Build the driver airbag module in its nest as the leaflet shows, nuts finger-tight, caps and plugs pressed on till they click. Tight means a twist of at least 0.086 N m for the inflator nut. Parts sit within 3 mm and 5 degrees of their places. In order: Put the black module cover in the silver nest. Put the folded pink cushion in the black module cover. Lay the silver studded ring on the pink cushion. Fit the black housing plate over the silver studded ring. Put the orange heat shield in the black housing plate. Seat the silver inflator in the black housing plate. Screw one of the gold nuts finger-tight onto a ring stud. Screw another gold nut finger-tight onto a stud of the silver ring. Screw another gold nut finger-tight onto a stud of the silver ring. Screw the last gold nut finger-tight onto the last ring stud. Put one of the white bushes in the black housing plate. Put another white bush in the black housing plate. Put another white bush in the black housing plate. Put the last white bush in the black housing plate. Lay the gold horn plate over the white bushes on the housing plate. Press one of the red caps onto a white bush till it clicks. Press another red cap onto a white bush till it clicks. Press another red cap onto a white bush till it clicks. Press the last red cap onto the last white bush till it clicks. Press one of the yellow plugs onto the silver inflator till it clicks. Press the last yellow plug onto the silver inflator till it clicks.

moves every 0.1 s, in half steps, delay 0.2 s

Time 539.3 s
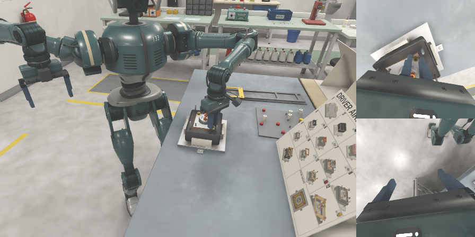C534 R393594417500600500579500562110e332547460 L534633434500600500428500431018e572564498

L500500500500380500500e497488498
L500500500502404501500
L498500499500452500500
L500500500500486500500
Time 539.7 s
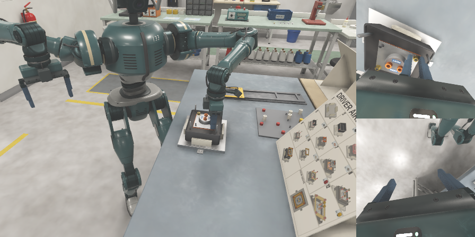C534 R393594417500600500579500562110e332547460 L534633434500600500505500400018e572562498

hold
hold
L500500500500502500482
hold
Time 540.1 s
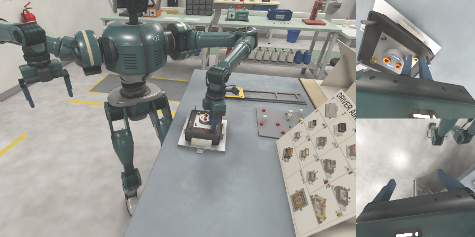C534 R393594417500600500579500562110e332547460 L534633434500600500517500402018e572562498

hold
hold
hold
hold
